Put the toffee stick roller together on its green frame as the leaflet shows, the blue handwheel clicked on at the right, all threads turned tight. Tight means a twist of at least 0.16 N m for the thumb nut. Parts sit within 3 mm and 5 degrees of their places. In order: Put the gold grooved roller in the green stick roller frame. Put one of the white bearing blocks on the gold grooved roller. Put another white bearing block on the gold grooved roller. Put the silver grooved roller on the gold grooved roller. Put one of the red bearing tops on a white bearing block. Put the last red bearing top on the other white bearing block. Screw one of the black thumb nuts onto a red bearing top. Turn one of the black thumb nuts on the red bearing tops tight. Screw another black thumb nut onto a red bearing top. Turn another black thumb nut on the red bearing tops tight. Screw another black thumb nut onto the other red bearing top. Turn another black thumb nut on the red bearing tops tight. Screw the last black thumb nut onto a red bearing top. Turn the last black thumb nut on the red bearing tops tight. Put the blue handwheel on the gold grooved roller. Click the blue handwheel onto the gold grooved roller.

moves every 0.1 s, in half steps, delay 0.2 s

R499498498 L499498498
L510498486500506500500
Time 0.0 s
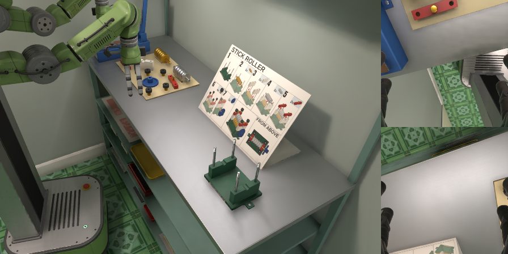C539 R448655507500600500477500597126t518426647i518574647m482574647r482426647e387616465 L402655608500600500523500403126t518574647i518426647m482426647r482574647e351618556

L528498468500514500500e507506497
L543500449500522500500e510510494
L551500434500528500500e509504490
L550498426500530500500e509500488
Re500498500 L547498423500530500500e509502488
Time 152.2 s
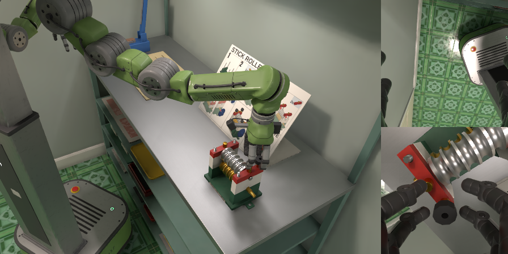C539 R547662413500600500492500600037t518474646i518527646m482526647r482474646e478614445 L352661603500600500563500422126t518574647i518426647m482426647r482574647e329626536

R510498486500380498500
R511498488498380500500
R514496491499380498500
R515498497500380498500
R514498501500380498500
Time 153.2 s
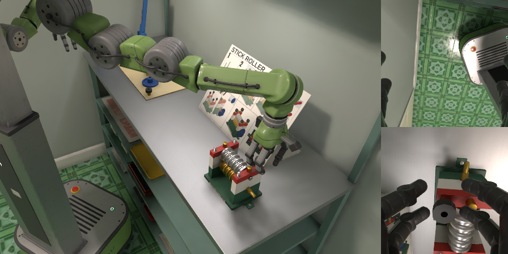C539 R554662411500600500426500432037t518474646i518527646m482526647r482474646e483598442 L352661603500600500563500422126t518574647i518426647m482426647r482574647e329626536

hold
hold
R496498499500502500500t500502500i500498500m500497500r500502500
Rt500508500i500492500m500495500r500508500
Rt500510500i500489500r500510500
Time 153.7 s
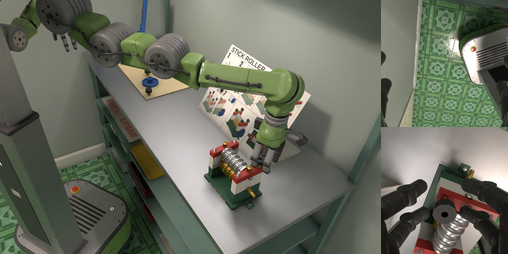C539 R555662411500600500442500419037t518474646i518527646m482526647r482474646e484596442 L352661603500600500563500422126t518574647i518426647m482426647r482574647e329626536

R496498499t500505500i500496500m500495500r500505500
R496498499500502500500t500504500i500495500m500495500r500499500
R495498497500510500500t500502499i500497499m500496499r500504498
R491498494500548500500t500510496i500485494m500485494r500517494
R486500490500592500500t500518492i500474488m500473487r500530487
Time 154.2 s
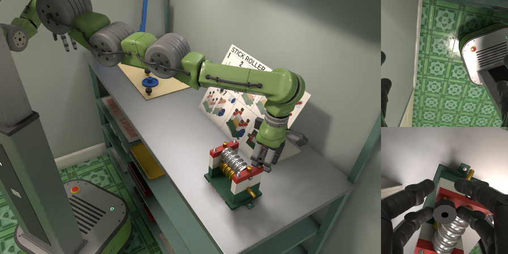C539 R555662411500600500440500420020t518483646i518518646m482521647r482478647e485595442 L352661603500600500563500422126t518574647i518426647m482426647r482574647e329626536

R481498491500614500500t500520490i500471485m500467483r500535483
R479498495500618500500t500512494i500482491m500469485r500533484
R478498499500618500500t500505498i500493497m500477491r500524490
R477496501500620500500t500498501i500503502m500487496r500514496
R478496505500620500500t500491503i500512504m500497499r500505499
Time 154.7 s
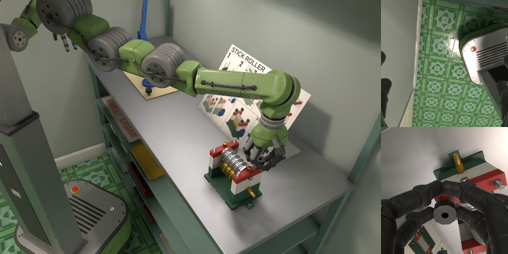C539 R552662409500600500400500496000t518493642i518503641m482519646r482481646e482602442 L352661603500600500563500422126t518574647i518426647m482426647r482574647e329626536

R481498510500618500500t500491503i500513505m500496500r500504500
R485498513501618502500t500493503m500495500r500505500
R486498515501618502500m500493500r500506500
R490500516502618500500r500507499
R494500517500618500500m500492498r500508498
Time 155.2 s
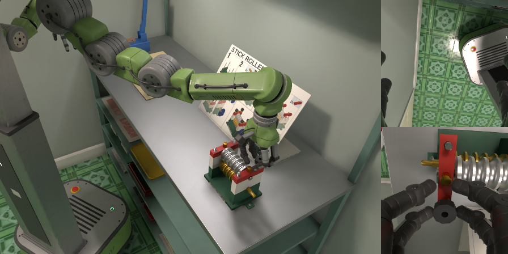C539 R548662412500600500452500588017t518483646i518516646m482521647r482480648e478611443 L352661603500600500563500422126t518574647i518426647m482426647r482574647e329626536

R498500516500620500500t500501500i500499501m500491498r500509498
R502500517502620500500i500499500m500490497r500509497
R507500516502620500500i500499500m500489497r500510497
R509500512502614500500m500488497
R508500508500592500500m500487496r500511496
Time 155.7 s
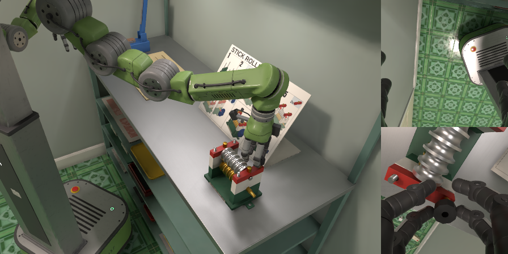C539 R548662416501600500557500582016t518484647i518516647m482521648r482480648e478616446 L352661603500600500563500422126t518574647i518426647m482426647r482574647e329626536

R505498505500570500500r500513496
R504498501500560500500m500486495
R504498501500558500500r500514495
R504496499500556498500m500485494
R505496497500556498500m500484494r500515495
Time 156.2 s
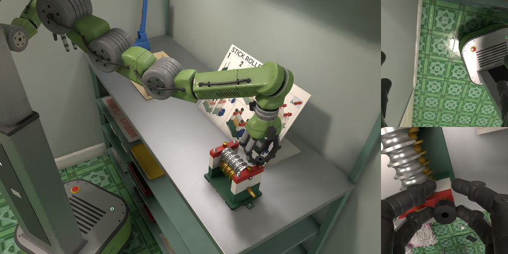C539 R551662418500600500598500522016t518484647i518516646m482520648r482480648e480615447 L352661604500600500563500422126t518574647i518426647m482426647r482574647e329626536

R505496497500556500500m500483494
R504496501502554500500m500482493r500516494
R503496503500534498500m500482493r500516494
Rm500481493r500517494
R497496503500502500500m500481493r500518493
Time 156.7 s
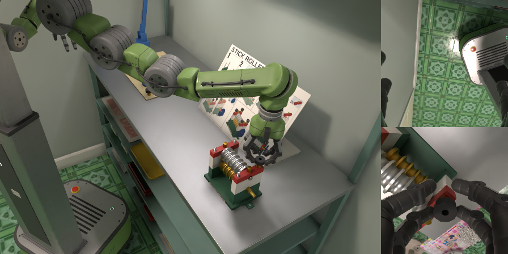C539 R553662417500600500596500473016t518484647i518516646m482520647r482481648e482612446 L352661603500600500563500422126t518574647i518426647m482426647r482574647e329626536

Rm500480493r500519493
Rm500479492
Rt500497500i500503500m500482493r500516493
Rt500491500i500509500m500488494r500510494
Rt500490500i500510500m500491494r500507494
Rm500492494r500506494
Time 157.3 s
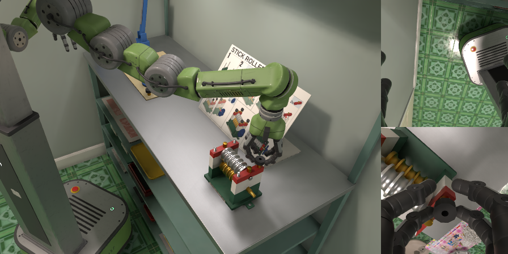C539 R553662417500600500596500471017t518483647i518516646m482520647r482480647e482612446 L352661603500600500563500422126t518574647i518426647m482426647r482574647e329626536

R497496503500496498500m500493495r500505496
R495494503500486498500m500494496r500504497
R491492502500470500500m500495497r500504498
R485494501500434500500m500496498r500503499
R482494500498408500500m500497499r500502500
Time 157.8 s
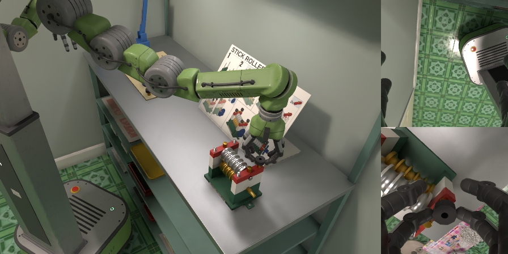C539 R553663418500600500597500475036t518474647i518526647m482520644r482479644e482613446 L352661603500600500563500422126t518574647i518426647m482426647r482574647e329626536

R485496501500432500500m500498500r500501501
Rm500498500r500499501
R496500499500496500500m500500501r500499501
R496500499r500498501
Rm500501501r500496501
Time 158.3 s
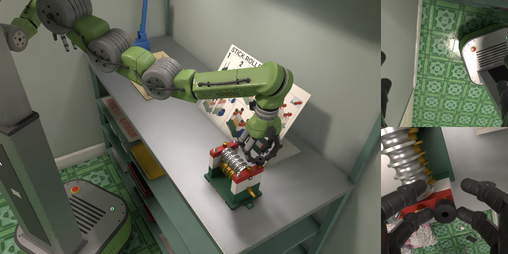C539 R550662418500600500596500527037t518474647i518526647m482521644r482479645e480615446 L352661604500600500563500422126t518574647i518426647m482426647r482574647e329626536

Rt500503500i500497500m500502501r500500501
Rt500508500i500492500m500503501r500503501
Rt500510500i500490500m500503501r500503501
Rt500505500i500495500r500504501
R498498500500502500500t500504500i500496500r500505500
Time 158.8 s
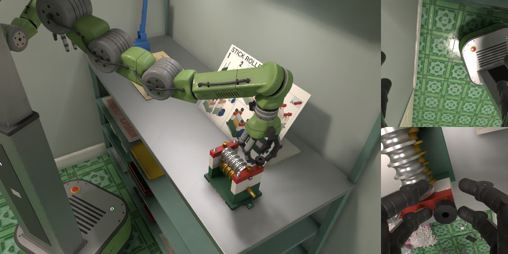C539 R550662418500600500596500527028t518478647i518522647m482524646r482478646e480615447 L352661603500600500563500422126t518574647i518426647m482426647r482574647e329626536

Rt500501500i500499500m500499500r500501500
R498498500500504500500t500508497i500489496m500489497r500511496
R500498500500522500500t500515493i500478490m500477492r500523490
R504498501500542500500t500521490i500470484m500469486r500532484
R506496499500552500500t500514493i500480489m500472488r500528486
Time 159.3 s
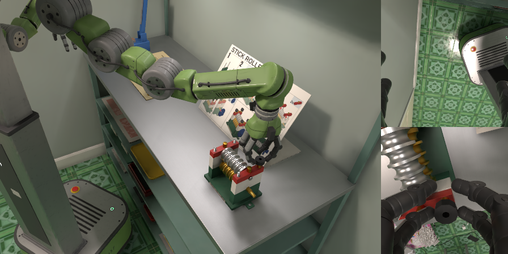C539 R550662418500600500597500523010t518487645i518513645m482522646r482481646e480615446 L352661603500600500563500422126t518574647i518426647m482426647r482574647e329626536

R506496499500556500500t500507497i500490495m500478491r500523489
R506496499500558498500t500499500i500500501m500488496r500514495
R505496497500554498500t500492503i500510504m500498500r500504499
R504496501500534498500t500492502m500499500r500503499
R501496504t500494502
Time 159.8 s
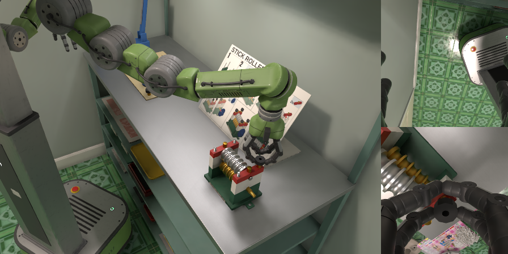C539 R552662417500600500597500475000t518492643i518505642m482521645r482482646e482613446 L352661603500600500563500422126t518574647i518426647m482426647r482574647e329626536

R501496506500502500500t500503499i500497499m500492498r500511496
Rt500511495i500485493m500482493r500521491
Rt500519491i500474486m500471487r500532484
Rt500496501i500501501m500492497r500512495
Rt500480504i500517505m500513500r500487500
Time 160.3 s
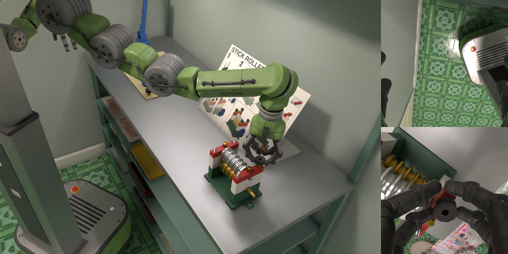C539 R553662417500600500593500464000t518492642i518505642m482520645r482481646e482612446 L352661603500600500563500422126t518574647i518426647m482426647r482574647e329626536

R499496506t500480504i500516505r500488500
Ri500515504m500513500r500488500
Ri500513502m500506501r500492500
Rm500499501r500499500
Ri500506500m500496501r500503501
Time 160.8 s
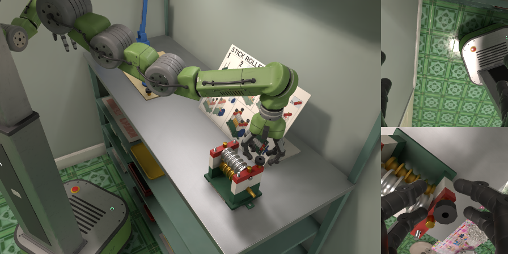C539 R553662418500600500594500465031t518473646i518520646m482532645r482470646e482612446 L352661604500600500563500422126t518574647i518426647m482426647r482574647e329626536

Rm500495501
hold
hold
Rr500501500
hold
hold
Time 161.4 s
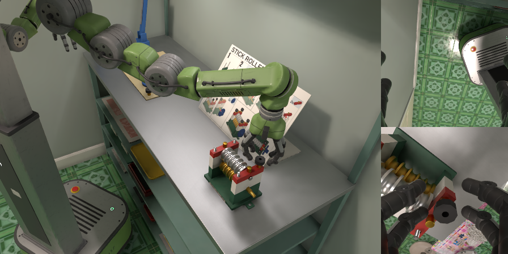C539 R553662418500600500594500465039t518472646i518527647m482528647r482472647e482612446 L352661603500600500563500422126t518574647i518426647m482426647r482574647e329626536

R492474508500496500500t500499500i500501500m500501500r500499500
R487454522500490500500
R471458553500472500500
R458476581500454500500
R455492588500446500500
R458500581501446502500
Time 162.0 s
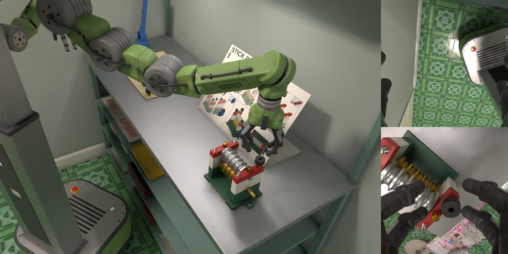C539 R551655423500600500597500475041t518471646i518528647m482529647r482471647e481615449 L352661603500600500563500422126t518574647i518426647m482426647r482574647e329626536

R456506580501444502500
R452510589501438502500
R450512597500432502500
R450512599500430502500
R448512599501430502500
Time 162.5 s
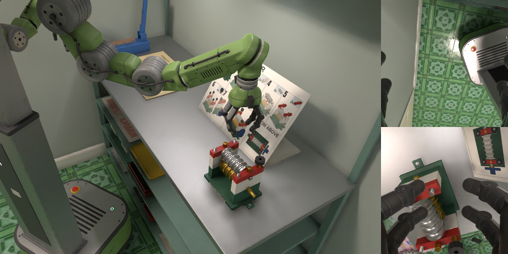C539 R539656446501600500597499526041t518471646i518528647m482529647r482471647e469622462 L352661603500600500563500422126t518574647i518426647m482426647r482574647e329626535

R448514599501430504500
R450514599501430504500
R450514597501432502500
R450512599502432500500
R448512599500430502500
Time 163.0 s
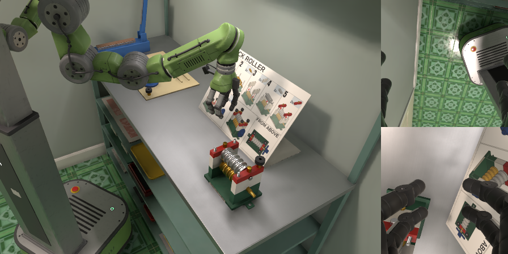C539 R527659473501600499562500579041t518471646i518528647m482529647r482471647e455625474 L352661603500600500563500422126t518574647i518426647m482426647r482574647e329626535

R448512599500430502500
R450514599501432502500
R450512597502432500500
R450512597502432500500
R450512597501432502500
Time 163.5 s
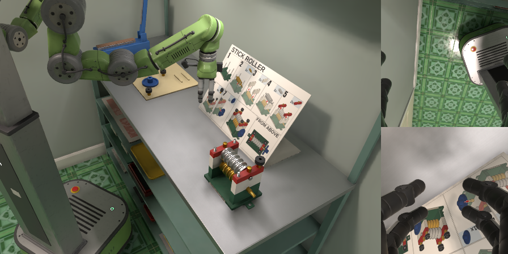C539 R514663500500600499502501600041t518471646i518528647m482529647r482471647e443627483 L352661603500600500563500422126t518574647i518426647m482426647r482574647e329626535

R450512597501432502500
R451512595502432500500
R451512595502432500500
R451510595502432500500
R450510597502432500500
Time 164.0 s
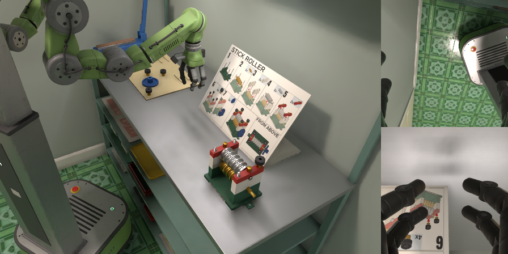C539 R501667526500600499442501581041t518471646i518528647m482529647r482471647e437628490 L352661604500600500563500422126t518574647i518426647m482426647r482574647e329626535

R453512596502434500500
R453512596502434500500
R451512595502432500500
R451512595502432499500
R453512596502432499500
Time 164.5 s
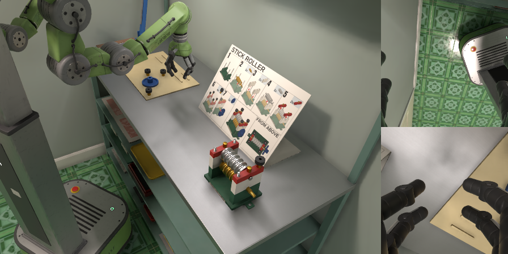C539 R488670553500600499405500531041t518471646i518528647m482529647r482471647e436627500 L352661604500600500563500422126t518574647i518426647m482426647r482574647e329626535

R452512598502432500500
R453516596502434500500
R454520590502436500500
R462526575504448501500
R475534552504466501500
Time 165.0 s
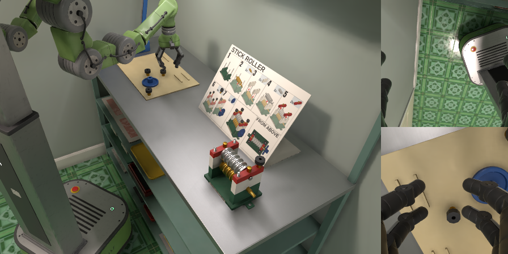C539 R476674579500600499405500468041t518471646i518528647m482529647r482471647e436625515 L352661604500600500563500422126t518574647i518426647m482426647r482574647e329626535

R488532526502482499500
R496516507502492499500
hold
hold
hold
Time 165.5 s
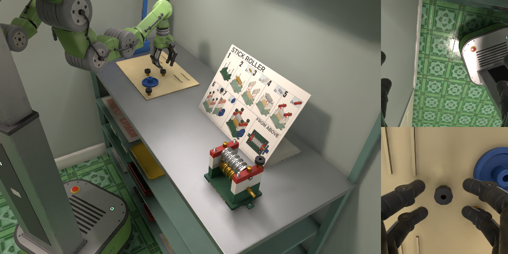C539 R469682592500600499419499442041t518471646i518528647m482529647r482471647e435624523 L352662604500600500563500422126t518574647i518426647m482426647r482574647e329626535

hold
hold
R503500497
hold
hold
hold
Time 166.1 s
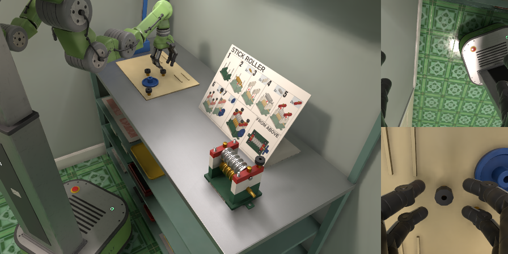C539 R470682591500600500419500442041t518471646i518528647m482529647r482471647e435625523 L352662604500600500563500422126t518574647i518426647m482426647r482574647e329626535

R498516500
R498534501
R498542500
R500540498
R500532498
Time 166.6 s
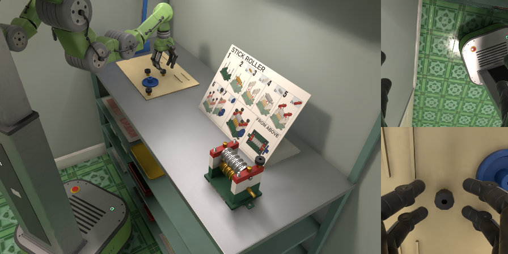C539 R470685592500600499419500442041t518471646i518528647m482529647r482471647e435626523 L352661604500600500563500422126t518574647i518426647m482426647r482574647e329626535

R499520498
R499508498
hold
hold
Rt500502500i500497500m500497500r500503500
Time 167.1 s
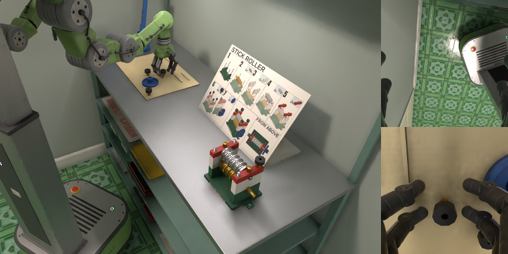C539 R470693592500600499419500442041t518471646i518528647m482529647r482471647e435629523 L352661604500600500563500422126t518574647i518426647m482426647r482574647e329626535

Rt500508500i500495500m500491500r500509500
Rt500510500i500495500m500490500r500511500
Rt500505500i500495500m500494500r500506500
Rt500504500i500495500m500496500r500504500
Ri500495500m500499499r500501499
Rt500505499i500493498m500491497r500509497
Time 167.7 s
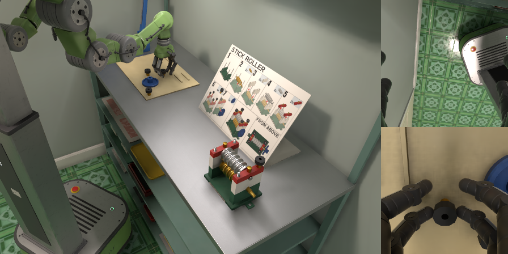C539 R470693592500600500419500442028t518480646i518523647m482521647r482479647e435629523 L352661604500600500563500422126t518574647i518426647m482426647r482574647e329626535

Rt500511496i500485494m500481493r500519493
Rt500514494i500480491m500476490r500525490
R499492498t500497501i500503502m500498500r500502500
R499484498m500498500
R500472498r500502500
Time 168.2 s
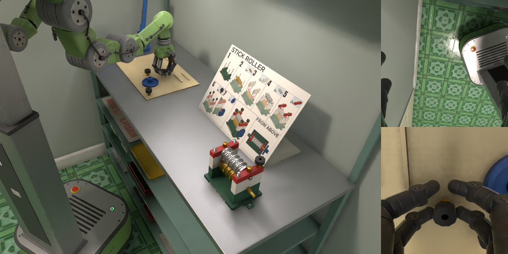C539 R470693592500600500419500442002t518491643i518508642m482520646r482481646e435629523 L352661604500600500563500422126t518574647i518426647m482426647r482574647e329626535

R500462500m500496500
R499454498m500495499r500504499
R499454498r500505499
R499470498m500494499
Rr500506499
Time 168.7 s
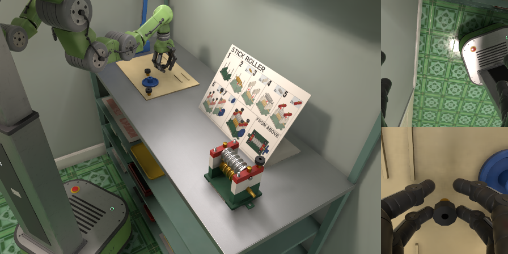C539 R470685592500600500419500442019t518482646i518518647m482521648r482479647e435627523 L352661604500600500563500422126t518574647i518426647m482426647r482574647e329626535

Rm500494498r500507498
Rm500493498
R501496496
R509484480m500493498r500508498
R518472459500498500500m500492497
R530468433500494500500r500509497
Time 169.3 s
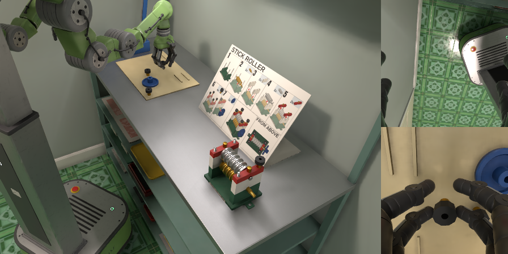C539 R470681592500600500419500442019t518482646i518518647m482520648r482479647e435625523 L352662604500600500563500422126t518574647i518426647m482426647r482574647e329626535

R541468415500492500500
R547470406500490500500m500491497r500510497
R547472404500490502500
R547474404498490501500r500510497
R547474404498490500500m500490497
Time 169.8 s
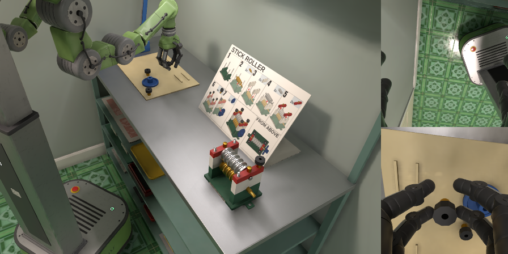C539 R479674574500600501422501438019t518482646i518518647m482520647r482480647e435625511 L352661603500600500563500422126t518574647i518426647m482426647r482574647e329626535

R547476404498490500500m500490496r500511496
R546474402498490500500m500489496
R546474402498490500500
R545474404498490501500m500488496r500511496e511494470
R547474404496490501500r500512496e514500475
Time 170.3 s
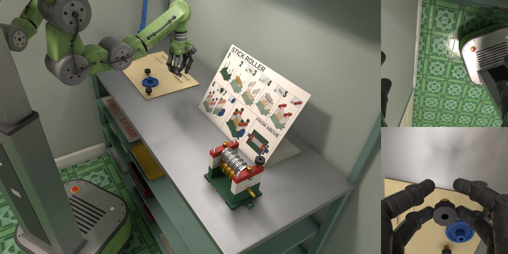C539 R491667549500600501428501431019t518482646i518518647m482520647r482480647e436622497 L352661604500600500563500422126t518574647i518426647m482426647r482574647e329626535

R547474404498490500500e516498475
R548474402498488500500m500487496e517490473
R546474402498488500500r500513496e520486476
R545474404498490500500e522486476
R545474404498490500500m500486496e526486477
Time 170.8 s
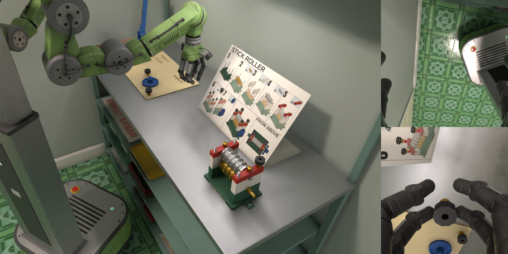C539 R504661523500600500435500424019t518482646i518518647m482520647r482480647e438621489 L352661604500600500563500422126t518574647i518426647m482426647r482574647e329626535

R545474404498490500500e530484476
R545474404498490500500r500514496
R543476403498490500500m500485495
R540478402498490500500r500515495
R536480400499490498500
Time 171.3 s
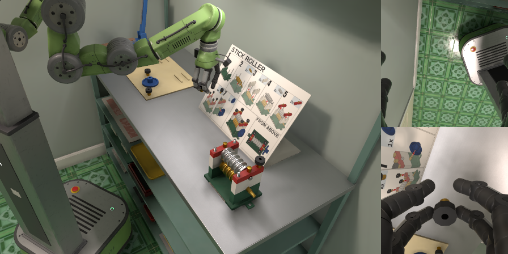C539 R516654497499600500443499418019t518482646i518518647m482520647r482480647e445616482 L352661604500600500563500422126t518574647i518426647m482426647r482574647e329626535

R534482399499490498500
R530484398498490500500m500484495
R528486398498492500500m500484494r500516494
R524490397500492498500
R521494394500490498500m500484494
